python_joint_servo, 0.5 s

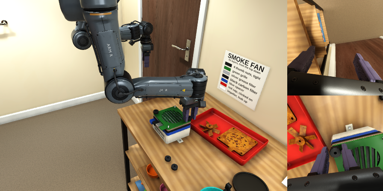R joints 1 2 -5 89 -67 -89 -34, 382 -157 907, 1 -1 -100, -96 -27 0, 33. L joints -31 -8 14 129 5 -97 -21, 240 314 991, 0 0 -100, 0 100 0, 94. Torso joints 726. Base. Camera 89 -836 1482, 10 84 -54, 99 -12 0
right.servo_j([0.011, 0.028, -0.086, 1.557, -1.171, -1.546, -0.588])
right.gripper.move(0.033)
left.servo_j([-0.537, -0.134, 0.244, 2.252, 0.093, -1.701, -0.370])
left.gripper.move(0.094)
torso.move(0.726)
base.move(0.000, 0.000, 0.000)

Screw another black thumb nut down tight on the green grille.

right.servo_j([0.023, 0.025, -0.078, 1.541, -1.225, -1.541, -1.703])
left.servo_j([-0.537, -0.135, 0.244, 2.249, 0.093, -1.699, -0.370])
torso.move(0.727)
